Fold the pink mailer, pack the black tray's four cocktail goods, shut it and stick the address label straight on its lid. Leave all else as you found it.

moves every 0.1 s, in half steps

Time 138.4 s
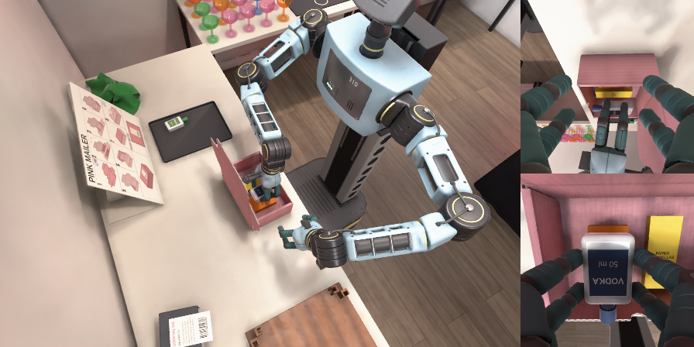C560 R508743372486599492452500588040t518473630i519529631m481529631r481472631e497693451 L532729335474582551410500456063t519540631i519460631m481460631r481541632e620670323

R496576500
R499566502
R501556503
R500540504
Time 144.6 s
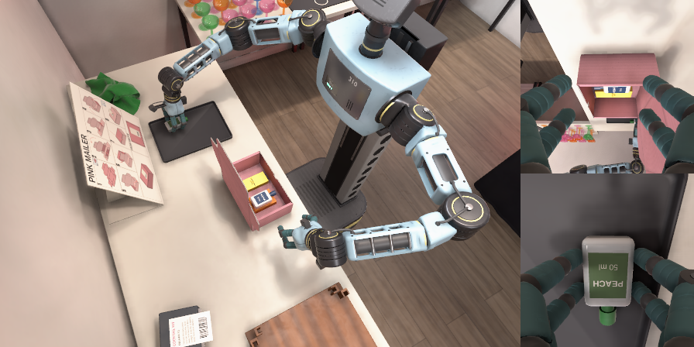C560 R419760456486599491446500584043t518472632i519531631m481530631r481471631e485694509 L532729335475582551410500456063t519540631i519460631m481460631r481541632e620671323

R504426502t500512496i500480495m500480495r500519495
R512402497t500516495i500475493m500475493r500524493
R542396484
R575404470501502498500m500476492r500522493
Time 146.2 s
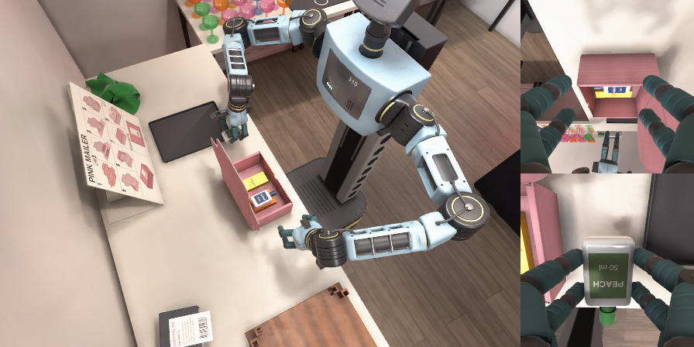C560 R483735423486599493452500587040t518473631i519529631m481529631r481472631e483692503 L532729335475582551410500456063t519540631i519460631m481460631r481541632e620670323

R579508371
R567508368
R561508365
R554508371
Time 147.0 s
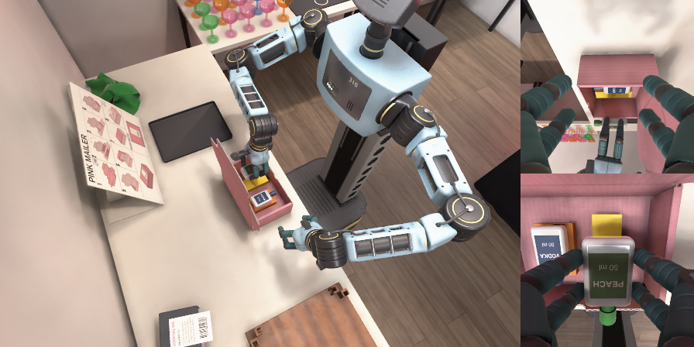C560 R499737390486599493452500588040t518473631i519529631m481529631r481472631e488694468 L532729334475582552410500455063t519540631i519460631m481460631r481541632e620670323

hold
hold
R496534498
R493566497
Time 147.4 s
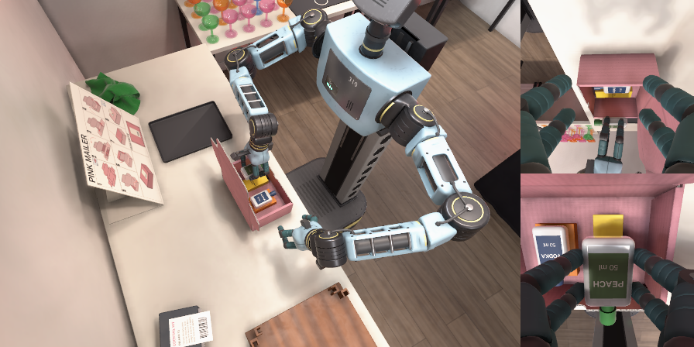C560 R499737390486599492452500588040t518473631i519529631m481529631r481472631e488695468 L532729335475582551410500456063t519540631i519460631m481460631r481541632e620670323

R492582499
R495576502
R498566504
R501558503
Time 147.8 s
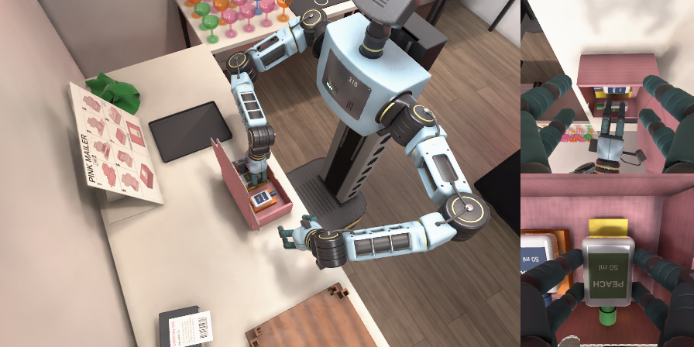C560 R498750389487599493452500588040t518473631i519529631m481529631r481472631e489699469 L532729334475582551410500456063t519540631i519460631m481460631r481541632e620670323

R501538503
hold
R501506503
hold
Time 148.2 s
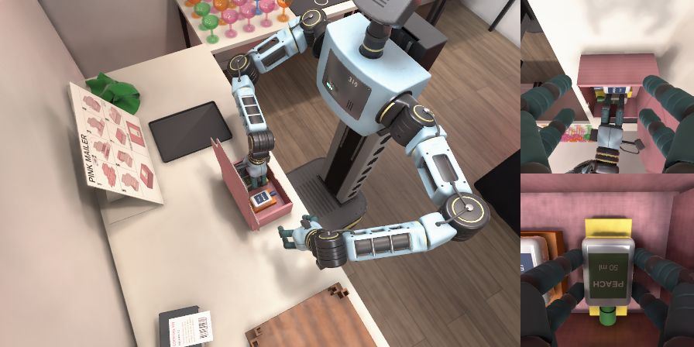C560 R498755389486599492452500588040t518473631i519529631m481529631r481472631e490701469 L532729334474582551410500456063t519540631i519460631m481460631r481541632e620670323

hold
hold
Rt500507498i500487497m500488497r500511497 L485508493514494508500t500499500i500503500m500502500r500498500
R501490503t500499500i500499500m500499500r500499500 L471518482529486518500t500495499i500508499m500508499r500492499
R505464504t500498500i500502500m500502500r500498500 L458528472539480525500t500499500i500502500m500502500r500498500
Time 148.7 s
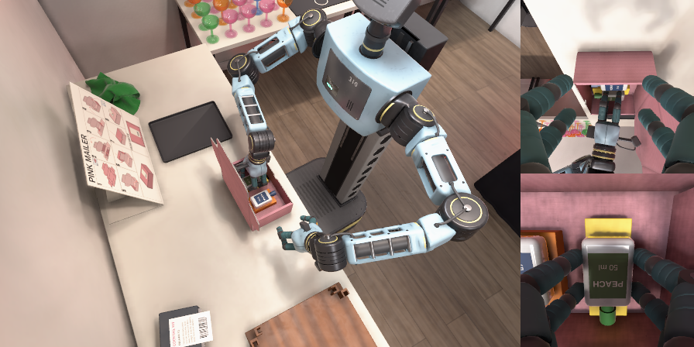C560 R498755390486599492452500588042t518472631i519530631m481529631r481471631e490701469 L530730334471578556411500453059t519538631i519463631m481462631r481539631e619671323

R507432508500502500500t500497500i500504500m500504500r500496500 L451530467542476528500t500495499i500507499m500507499r500493499
R509406513499508497500t500492500i500508500m500508500r500493500 L448528465540476527500t500500501i500498500m500499500r500501500
R508396521499520493500t500492500i500508500r500493500 L444524464535474525500t500501500r500501500
R498416534496552485500t500495500i500504500m500504500r500495500 L441518466527476519500t500502500
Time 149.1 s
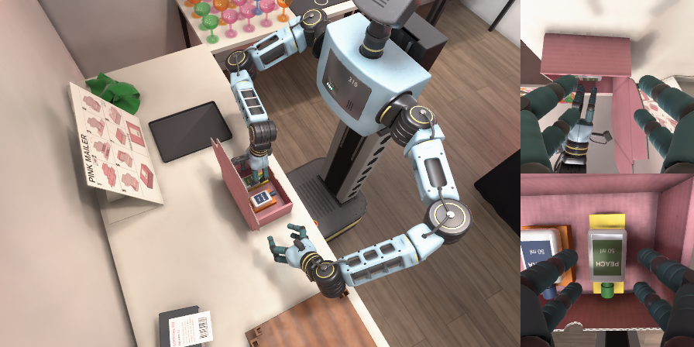C560 R499743391487599492455501589055t518465631i519536631m481536631r481465631e488697469 L522734328454559567418500443055t519537631i519465631m481464631r481536631e613677322

R487446549493584473500 L436512466518476515500
R479476561492610465500 L435508468509476509500
R474494567490620460500 L435504468505476504500
R474504567490624460500e501544584 L437500469501478503500
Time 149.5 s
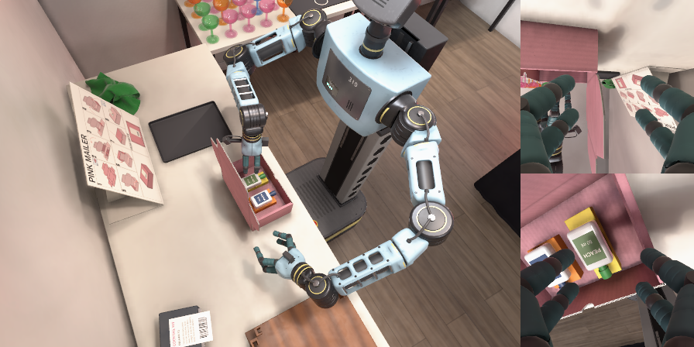C560 R497737399499600491505509599058t518463631i519538631m481537631r481463631e486699478 L511736322442550565426501433058t519537631i519463631m481463631r481537631e606680322

R474506567490626460500 L437498469499478502500
R474508567490626460500 L437498474499480502500
R475512565491622461500 L439498483498482499500e448500507
R480530554493598468500 L450498504
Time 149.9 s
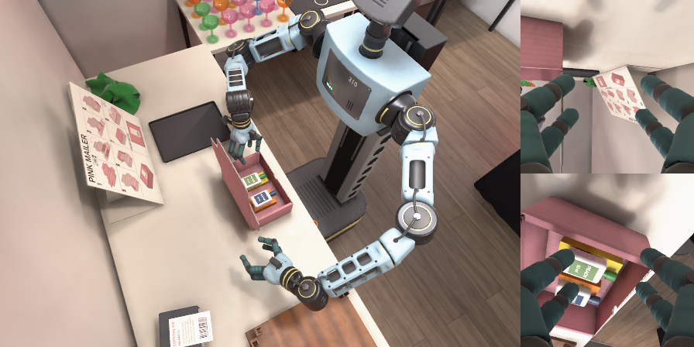C560 R493738408511597480569507572058t518463631i519538631m481537631r481463631e487705493 L501736317435550558433500426058t519537631i519463631m481463631r481537631e598682323

R484548539495568478500 L461496522498496499500
R494552523497538488500 L473498536500502500500
R498544510 L485498544500506500500
R500528504 L510498546500508500500
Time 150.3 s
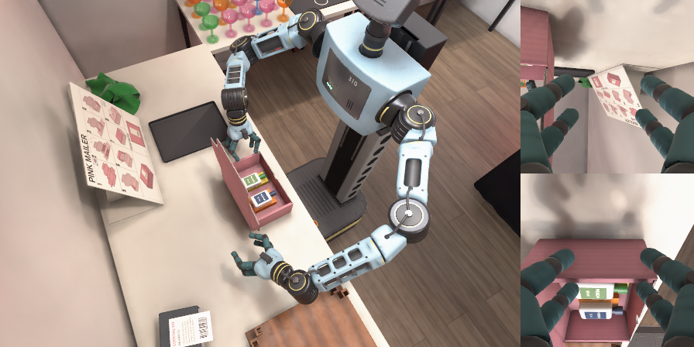C560 R491745413514595474588500548058t518463631i519538631m481537631r481463631e490709502 L495736321435550557434500425058t519537631i519463631m481463631r481537631e595681324

L537498550499512502500
R501514503502500501500 L552502546500512500500
L550504545500514500500
L541506545500518500500
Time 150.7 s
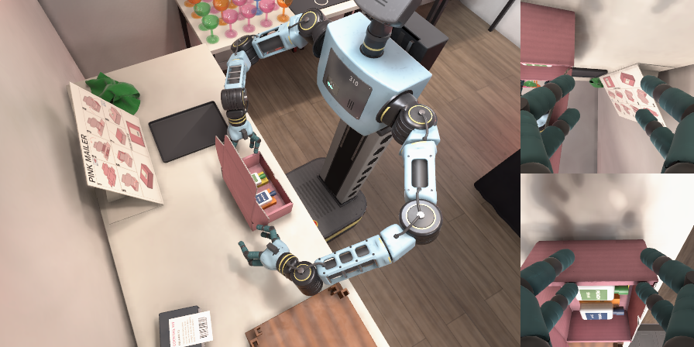C560 R491745413515595473588500548058t518463631i519538631m481537630r481462630e490709503 L502736329439550561429500429058t519537631i519463631m481465631r481537631e601680323

Rm500501501r500501501 L530506549500522500500m500498500
L519506555500528500500m500497500
L508504561500532500500
Rm500501502 L492502565500534500500m500495500
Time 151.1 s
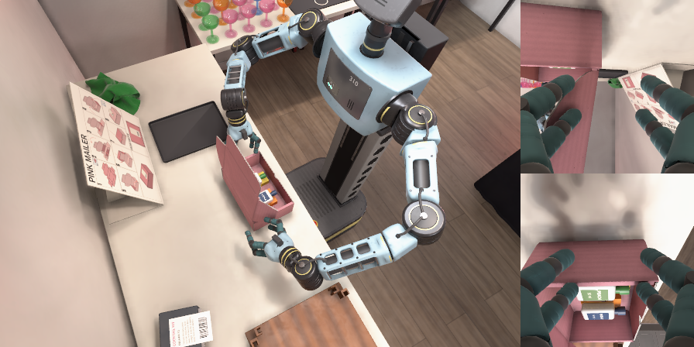C560 R491745413515595473588500548058t518463631i519538631m481537630r481463631e490709502 L506737336447550569421500439058t519537631i519463631m481467631r481537631e602680323

L478498567500532500500m500494501
L466494564500522500500m500493501
L463492558500514500500m500492501
L470492541
